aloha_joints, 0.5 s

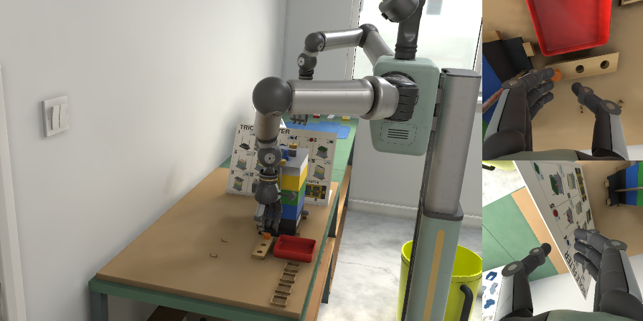R joints 144 62 -133 128 -82 21 75, 406 -336 330, 0 0 -100, 28 96 0, 37, tips 0 -28 145, 23 26 146, 0 26 146, -23 25 146. L joints 95 37 -124 118 -60 -10 62, 418 189 85, 0 1 -100, 25 97 1, 28, tips 0 24 145, 23 -22 146, 0 -22 147, -23 -22 146. Torso joints 774. Base. Camera 106 1603 739, 26 -92 -29, -96 -29 4
[1.665, 0.650, -2.172, 2.052, -1.053, -0.179, 1.076, 0.22, 0.000, 0.024, 0.145, 0.023, -0.022, 0.146, 0.000, -0.022, 0.147, -0.023, -0.022, 0.146, 2.512, 1.091, -2.319, 2.242, -1.424, 0.372, 1.302, 0.29, 0.000, -0.028, 0.145, 0.023, 0.026, 0.146, 0.000, 0.026, 0.146, -0.023, 0.025, 0.146, 0.774, 0.000, 0.000, 0.000]

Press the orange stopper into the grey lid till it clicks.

[1.642, 0.649, -2.177, 2.036, -1.035, -0.195, 1.061, 0.22, 0.000, 0.025, 0.144, 0.023, -0.023, 0.146, 0.000, -0.023, 0.147, -0.023, -0.023, 0.146, 2.512, 1.090, -2.319, 2.241, -1.424, 0.373, 1.302, 0.29, 0.000, -0.028, 0.145, 0.023, 0.026, 0.146, 0.000, 0.027, 0.146, -0.023, 0.025, 0.146, 0.774, 0.000, 0.000, 0.000]
